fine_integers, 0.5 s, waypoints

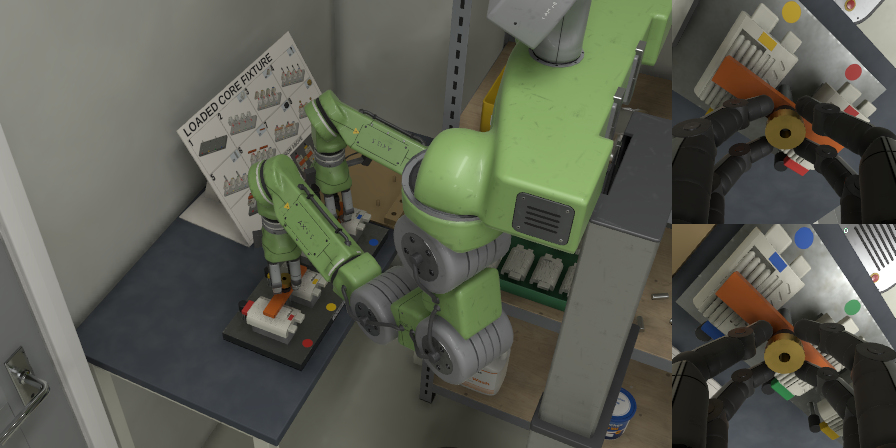R 457 -180 113, -1 1 -100, -77 63 1, 15, tips 19 -16 146, 18 15 147, -18 16 146, -18 -15 147. L 458 19 114, 0 0 -100, -61 79 0, 16, tips 19 16 147, 18 -16 147, -18 -16 146, -18 16 147. Base. Camera -150 957 1355, 33 -63 -70, -89 -45 -2
45742,-18036,11312,13414,-28370,-151,1519,1851,-1573,14637,1842,1545,14675,-1842,1574,14646,-1842,-1531,14681,45794,1899,11355,10197,-29667,-18,1559,1856,1580,14651,1842,-1578,14687,-1842,-1607,14643,-1842,1577,14666,0,0,0

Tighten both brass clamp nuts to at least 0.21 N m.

45705,-18087,11411,26929,-16248,-18,1524,1883,-1624,14642,1842,1591,14679,-1842,1585,14627,-1842,-1521,14685,45831,1956,11446,24623,-19541,-51,1578,1857,1636,14663,1842,-1567,14691,-1842,-1629,14649,-1842,1605,14677,18,-4,0
